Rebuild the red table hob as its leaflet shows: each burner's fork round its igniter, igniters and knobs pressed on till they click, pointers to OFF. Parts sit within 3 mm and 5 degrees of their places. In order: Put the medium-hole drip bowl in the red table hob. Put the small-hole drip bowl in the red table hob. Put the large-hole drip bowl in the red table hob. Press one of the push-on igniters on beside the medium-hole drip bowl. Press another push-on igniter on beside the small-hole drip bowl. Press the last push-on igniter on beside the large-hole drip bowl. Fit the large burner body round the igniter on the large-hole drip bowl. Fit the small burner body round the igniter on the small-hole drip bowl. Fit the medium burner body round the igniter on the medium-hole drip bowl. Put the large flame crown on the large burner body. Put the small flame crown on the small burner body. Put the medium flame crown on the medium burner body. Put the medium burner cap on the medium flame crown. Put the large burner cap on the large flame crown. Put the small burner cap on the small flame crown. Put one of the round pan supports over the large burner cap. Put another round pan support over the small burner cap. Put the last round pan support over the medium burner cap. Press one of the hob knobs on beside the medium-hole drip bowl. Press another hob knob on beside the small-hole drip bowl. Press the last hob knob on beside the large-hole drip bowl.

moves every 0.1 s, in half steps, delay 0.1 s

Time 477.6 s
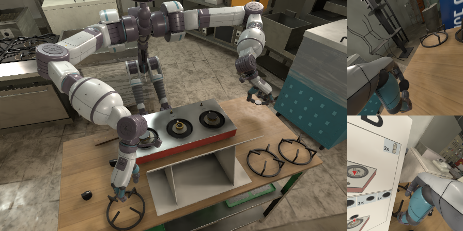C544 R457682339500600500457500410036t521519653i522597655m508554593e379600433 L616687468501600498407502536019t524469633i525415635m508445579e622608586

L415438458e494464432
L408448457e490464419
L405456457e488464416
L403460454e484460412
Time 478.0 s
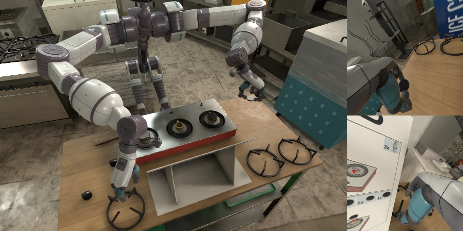C544 R457682339500600500457500410036t521519653i522597655m508554593e379600433 L598674459501600498407502535020t524469633i525415635m508444578e620600571

L401466455e477464404
L400470454e471466401
L400476454e467466402
L400478451e462472399
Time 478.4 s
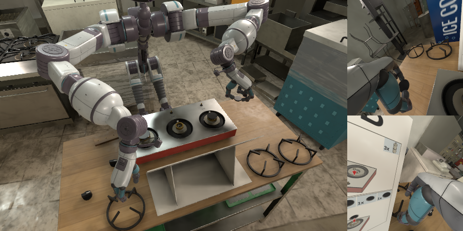C544 R457682339500600500457500410036t521519653i522597655m508554593e379600433 L577668450501600499407502535020t524469633i525415635m508444578e615593550

L401480452e456476399
L399484452e453478402
L398488455e446478403
L397492453e442484404
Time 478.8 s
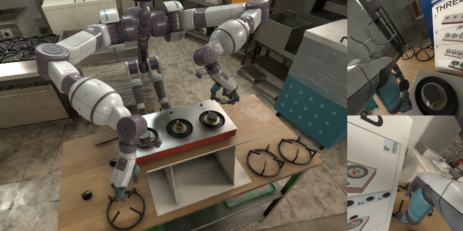C544 R457682339500600500457500410036t521519653i522597655m508554593e379600433 L555664439501600499407501535020t524469633i525415635m508444578e605588530

L399492452e436484407
L399498452e433488410
R500502500 L399500452e430494412
R500508500 L399506452e427500415
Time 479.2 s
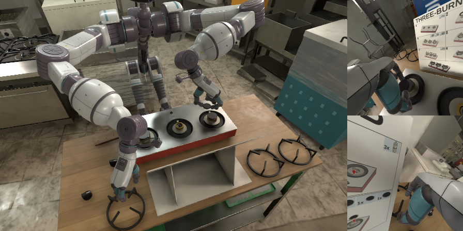C544 R457682339500600500457500410036t521519653i522597655m508554593e379600433 L533663429501600499407501535020t524469633i525415635m508444578e591586510

R499520501 L400514454e424508418
R499528501 L403526454e424512423
R500528500 L411534457
R501522499 L436542472
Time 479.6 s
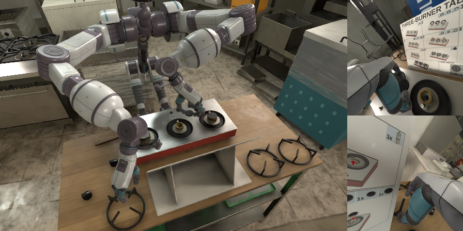C544 R457686339500600500457500410036t521519653i522597655m508554593e380602432 L513667419501600499407501536020t524469633i525415635m508444578e575588493

R503514500 L464542484
R503506503 L487528495
hold
L501498501499502501500
